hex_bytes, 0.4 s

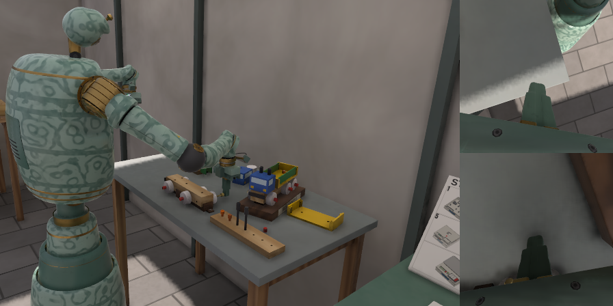R 10 628 1427, 0 100 0, 64 0 -77, 0. L -458 435 1820, 5 94 -34, -99 0 -16, 0. Base. Camera 658, 1 31 95, 100 -4 0

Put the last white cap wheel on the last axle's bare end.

7427F97F4800800800FFF800800800800800800FFF800800800
